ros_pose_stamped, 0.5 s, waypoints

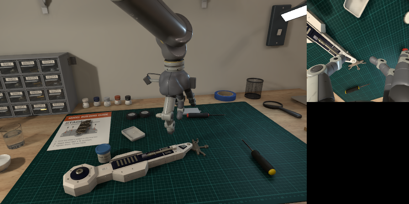R 793 22 92, 4 0 -100, 96 27 3, 69, tips 0 -47 174, 30 122 159, 0 45 176, -30 125 157. Camera 301 -308 396, 70 61 -37, 64 -77 -4
pose: {position: {x: 0.7928, y: 0.0222, z: 0.0918}, orientation: {x: 0.603, y: 0.797, z: 0.011, w: 0.015}}
gripper: {position: 0.0693}
thumb: {thumb_x: 0.0000, thumb_y: -0.0474, thumb_z: 0.1740}
index: {index_x: 0.0303, index_y: 0.1219, index_z: 0.1595}
middle: {middle_x: 0.0000, middle_y: 0.0453, middle_z: 0.1756}
ring: {ring_x: -0.0303, ring_y: 0.1249, ring_z: 0.1566}

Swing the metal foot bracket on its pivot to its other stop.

pose: {position: {x: 0.8169, y: -0.0505, z: 0.0595}, orientation: {x: 0.638, y: 0.770, z: 0.005, w: 0.011}}
gripper: {position: 0.0690}
thumb: {thumb_x: 0.0000, thumb_y: -0.0469, thumb_z: 0.1732}
index: {index_x: 0.0303, index_y: 0.1255, index_z: 0.1560}
middle: {middle_x: 0.0000, middle_y: 0.0453, middle_z: 0.1757}
ring: {ring_x: -0.0303, ring_y: 0.1243, ring_z: 0.1570}
